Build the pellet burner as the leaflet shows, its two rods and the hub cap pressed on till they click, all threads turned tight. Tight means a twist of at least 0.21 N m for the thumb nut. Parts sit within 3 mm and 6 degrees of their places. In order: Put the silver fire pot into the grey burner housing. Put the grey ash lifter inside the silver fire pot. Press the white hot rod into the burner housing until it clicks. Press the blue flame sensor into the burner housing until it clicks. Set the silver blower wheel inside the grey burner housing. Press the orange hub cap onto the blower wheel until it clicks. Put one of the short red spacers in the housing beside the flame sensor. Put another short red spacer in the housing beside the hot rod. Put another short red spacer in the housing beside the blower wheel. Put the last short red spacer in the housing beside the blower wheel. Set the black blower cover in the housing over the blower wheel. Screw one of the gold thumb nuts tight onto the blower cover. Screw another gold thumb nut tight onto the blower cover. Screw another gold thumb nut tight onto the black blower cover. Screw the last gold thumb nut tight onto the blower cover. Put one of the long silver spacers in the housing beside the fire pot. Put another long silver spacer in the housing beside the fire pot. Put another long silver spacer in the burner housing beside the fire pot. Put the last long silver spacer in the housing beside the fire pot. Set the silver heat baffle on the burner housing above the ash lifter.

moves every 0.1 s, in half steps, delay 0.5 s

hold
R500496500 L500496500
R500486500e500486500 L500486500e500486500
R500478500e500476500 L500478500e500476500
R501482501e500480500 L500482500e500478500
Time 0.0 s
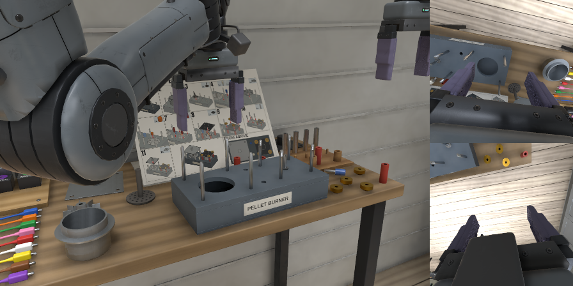C518 R591523412500600500591500541094e649424380 L498540395500600500409500459094e471516314

R500494500
L500500500
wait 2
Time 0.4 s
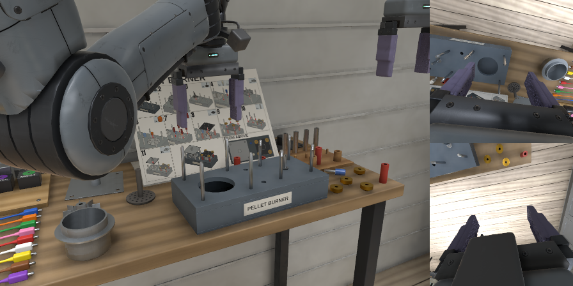C518 R591521412500600500591500541094e649422379 L498538395500600500409500459094e471515314

hold
hold
hold
R501502499500498500500
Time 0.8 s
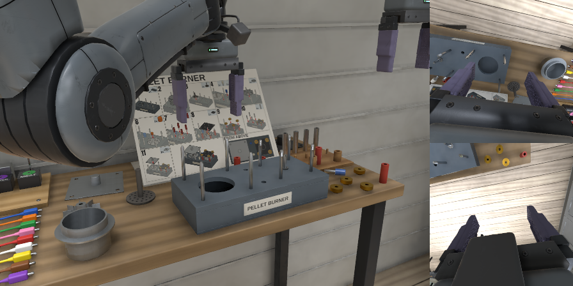C518 R591519412500600500591500541094e649420380 L498536395500600500409500459094e471512314

R504504499500494500500
R506506497500492500500
R507508496500490500500e510510490
R507510496501488501500e510514488
R504512496500486503500e509512489
R503514494499484501500e509516492
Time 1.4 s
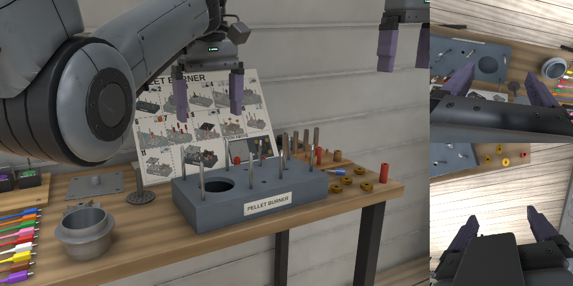C518 R591519412500600500591500542094e649420380 L498536395500600500409500459094e471512314

R504516493499480501500e504522493
R503518492500478503500e509518489
R497518491500476503500e507518493
R495520491501474501500e504524496
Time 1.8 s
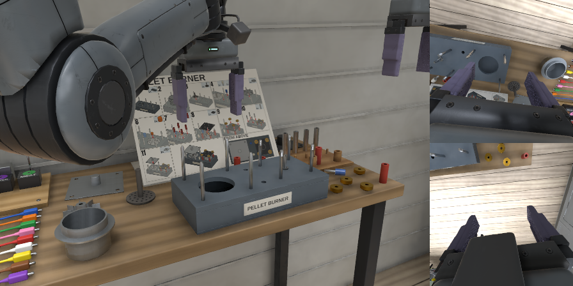C518 R592521411500600500588500548094e650422378 L498536395500600500409500459094e471512314

R492524488500472503500e503528497
R490522490500468503500e500524500
R487522493500466503500e498524504
R485522490500466503500e498528504 Le501502501
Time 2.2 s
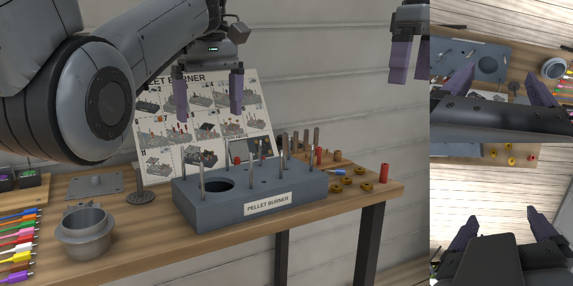C518 R593525409497600499578503562094e652426376 L498536395500600500409500459094e471512314

R483520491501464501500e496526507
R480520494501462501500e495524510
R480522491501462501500e494522511
R480520494501462501500e491516514 Le500500500
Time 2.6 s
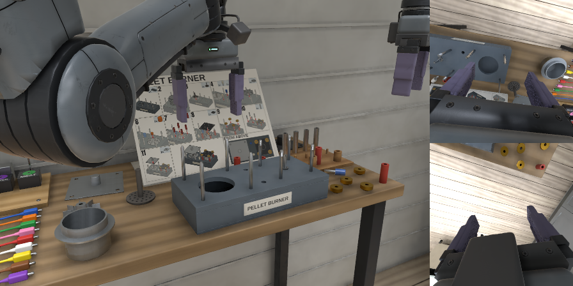C518 R591530407496600499561504579094e653431375 L498536395500600500409500459094e471512314

R483516497503464500500e490512518
R484514498503462500500e488508519
R486512497501462499500e487510518
R490510498503466497500e488508517
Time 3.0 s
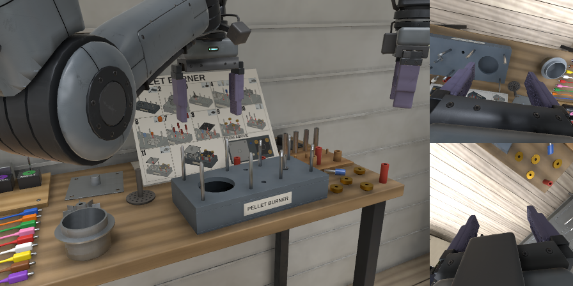C518 R587535405495600498537504593094e652437377 L498536395500600500409500459094e471512314

R492510500503470497500e488504517
R494508503503472497500e488500517
R497506503502474496500e490500515
R497504503500478497500
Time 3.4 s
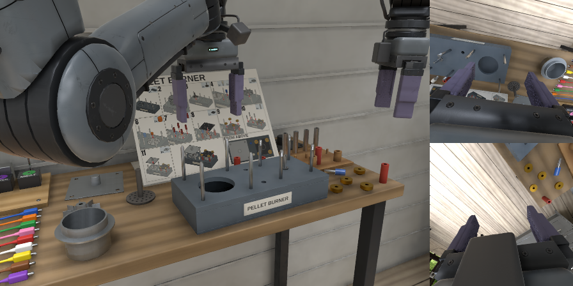C518 R583538405495600498509503600094e649440380 L498536395500600500409500459094e471512314

R497504503501482499500
R500502503501486499500e496496507
R501502501501488499500
R500500503501492499500
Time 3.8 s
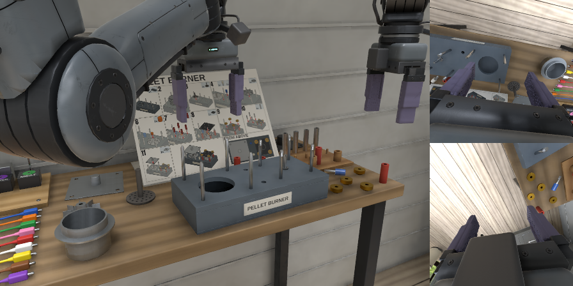C518 R582540405497600499488501599094e647441384 L498536395500600500409500459094e471512314

hold
hold
hold
L499500501
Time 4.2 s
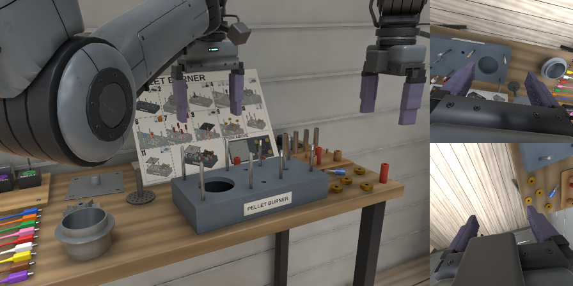C518 R581541405499600500473500596094e645441386 L498536395500600500409500459094e471512314

L496498507506502503500
L488492519511506509500
L479486531518512513500
L475480543528518518500
L472474552533522524500
L471466557537528525500
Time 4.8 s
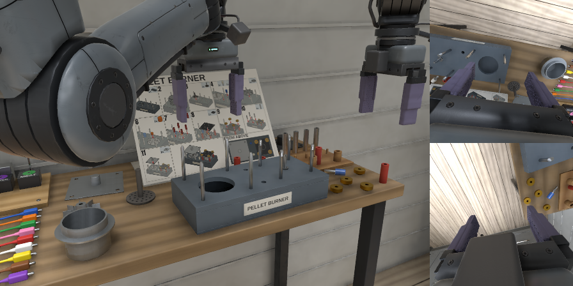C518 R581541405500600500470500595094e645441386 L497536395500600500409500459094e471512314

L473460561540534528500
L477458557542540530500
L482460550540546531500
L486466538534552531500
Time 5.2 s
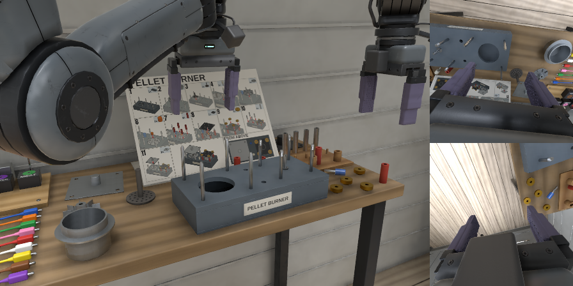C518 R581541405500600500470500596094e645441386 L494534400493599511406497465094e464511316

L487478521527556532500
L484496501520560530500e394434507
L475516482510560529500e390420502
L457534461496556528500e397416490
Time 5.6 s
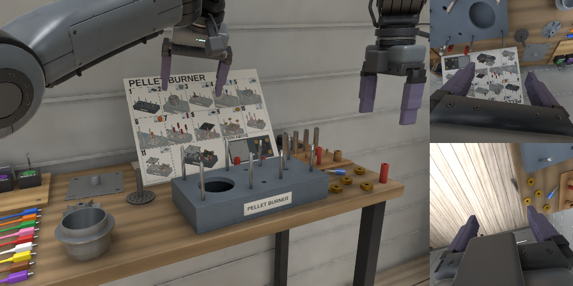C518 R581541405500600500470500596094e645441386 L488525415479586547402482489094e445506322

L444548438485552525500e406414476
L425556417475544523500e410410469
L405560400468536522500e418408459
L393558384461528517500e427410448
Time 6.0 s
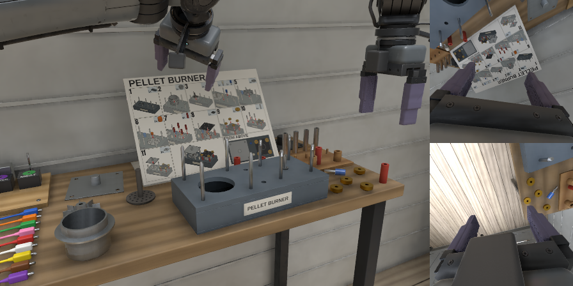C518 R582541405500600500470500596094e645441386 L485520419486568572412458522094e422494325

L388550372457520513500e441414443
L391540364454512510500e452422441
L399528361455504507500e464434441
L411516364457500504500e472440441
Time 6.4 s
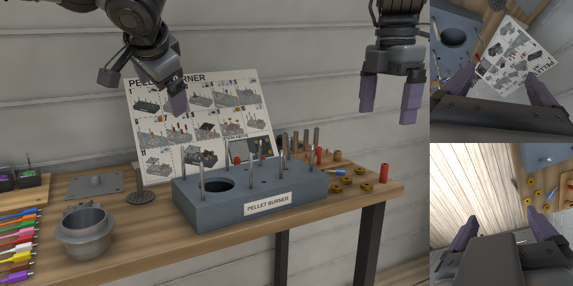C518 R581541405500600500470500596094e645440386 L475528409499571571434446553094e400474321

L423506372459496503500e479450446
R500500500 L441500385465492500500e487460452
L458498403469492499500e490470460
L467496418475494499500e495478469
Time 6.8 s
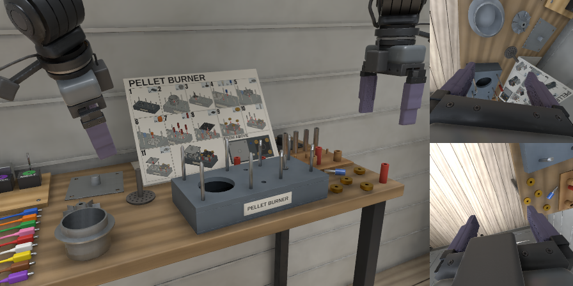C518 R581541405500600500470500596094e645440386 L448540379501590544454462580094e387455308

L479494440482494498500e495484472
L488496461487496498500e498492483
L495498483e499498493
L499500496e500498500
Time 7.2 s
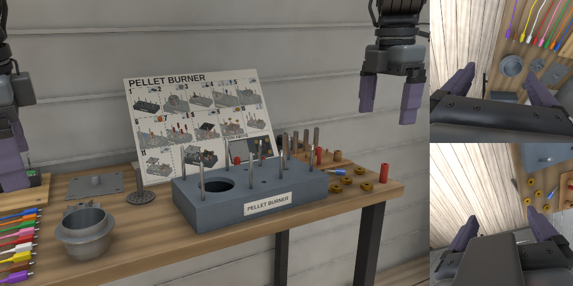C518 R581541405500600500470500596094e645440386 L432542351499599516453486587094e382444294

L500500500
hold
hold
B502499500
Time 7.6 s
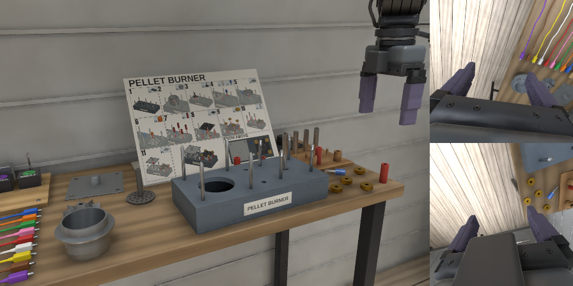C518 R581541405500600500470500596094e645441386 L426541336500600501449499586094e381440288

B509494500
B519487500
B530480500
B539474500
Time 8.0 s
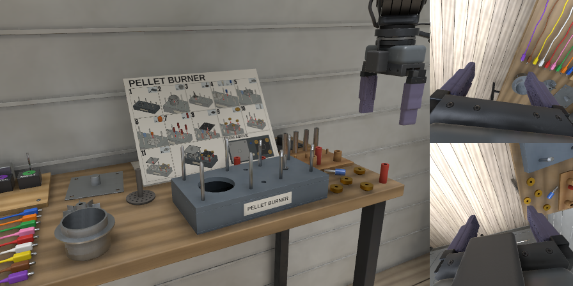C518 R581541405500600500470500596094e645440386 L426541336500600500449500586094e381440288

B545470500
B549467500
B552466500
B552466499
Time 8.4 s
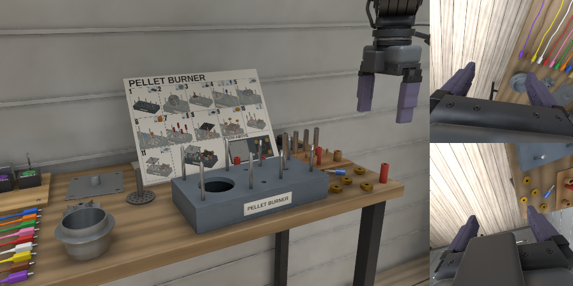C518 R583541412500600500470500596094e646440391 L427541342500600500449500586094e381440292

B549467499
B544470500
B538475500
B529482500
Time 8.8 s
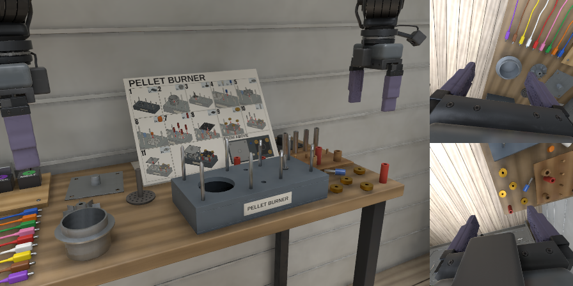C518 R587541436500600500470500596094e650440414 L431541367500600500449500586094e385440315

B519488500
B508494500
hold
hold
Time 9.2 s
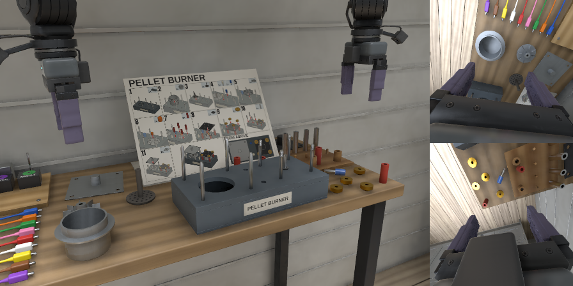C518 R591541462500600500471500596094e654440440 L436541392500600500449500586094e390440341

L499500499500498500500
hold
hold
hold
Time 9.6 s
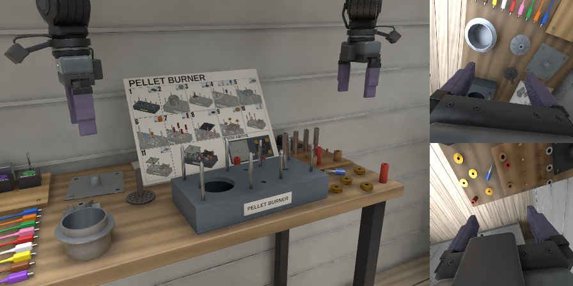C518 R593541470500600500471500596094e656440451 L437541401500600500449500586094e391440352

L502518484500502500500
L504540466
L507560449500504500500
L509574439500506500500
L509580434500506500500
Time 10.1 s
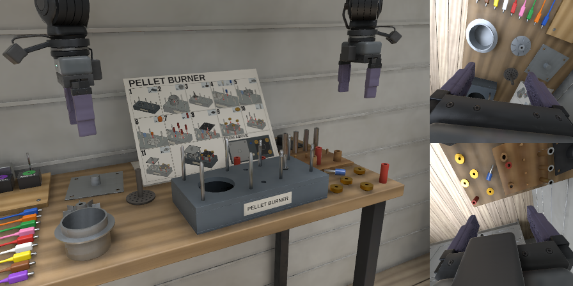C518 R592541469500600500471500596094e656440450 L437541400500600500448500586094e391440352

L507578441500506500500
L504566463
L502550487e502518511
L501526499e501510510
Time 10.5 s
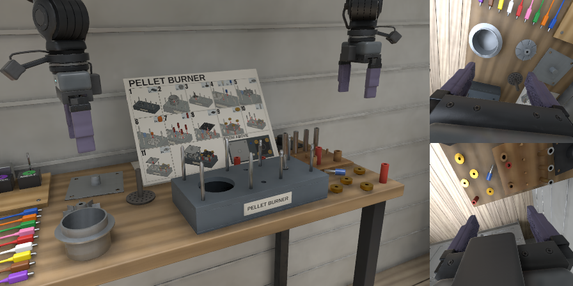C518 R592541469500600500471500596094e656440450 L438549394500600500450500587094e392443348

Le500502503
hold
hold
L500516497
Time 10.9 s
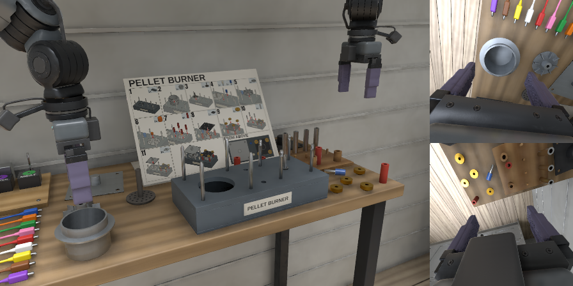C518 R592541469500600500471500596094e656440450 L439566382500600499454500589094e393450344

L500532494500498500500
L502540496
L500540500
L499534501
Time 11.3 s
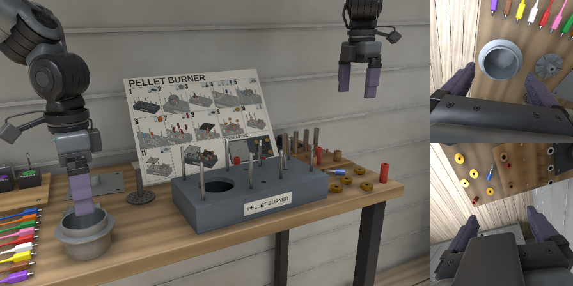C518 R592541469500600500471500596094e656440450 L440569381500600500453500588094e393451345

L500526500
L500514500
hold
hold
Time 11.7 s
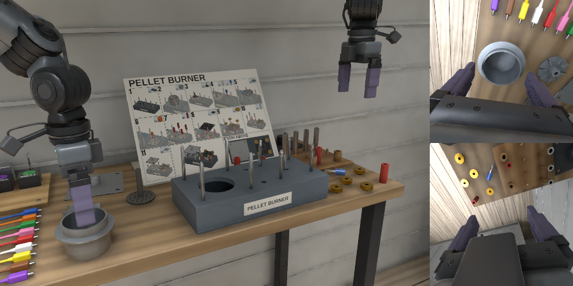C518 R592541469500600500471500596094e656440450 L440575381500600500453500588094e394454347

L500500500500500500476
hold
hold
hold
